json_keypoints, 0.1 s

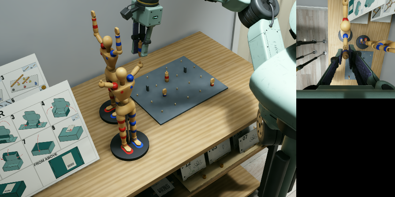R 635 177 385, -1 21 -98, 100 5 0, 17. Base. Camera -206 700 1058, 63 -40 -66, -57 -82 -5
{"arm": {"points": [635.7, 151.7, 502.2, 616.6, 176.2, 384.9, 653.0, 178.1, 385.0]}, "base": [0.0, 0.0, 0.000]}

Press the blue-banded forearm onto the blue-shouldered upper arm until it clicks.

{"arm": {"points": [636.1, 151.0, 502.3, 625.1, 176.1, 385.0, 645.6, 177.1, 385.1]}}
